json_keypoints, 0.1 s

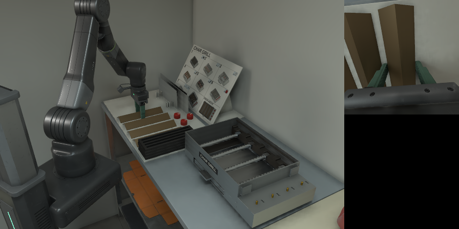R 518 62 880, 0 0 -100, 50 86 0, 60. Base. Camera -492 -814 1603, 72 49 -48, 55 -83 -2
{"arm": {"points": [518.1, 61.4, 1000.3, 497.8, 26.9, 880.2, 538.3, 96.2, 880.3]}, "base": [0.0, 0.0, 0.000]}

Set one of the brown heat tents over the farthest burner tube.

{"arm": {"points": [518.4, 60.2, 1031.5, 500.5, 29.9, 911.5, 536.0, 90.6, 911.5]}, "base": [0.0, -0.1, 0.000]}
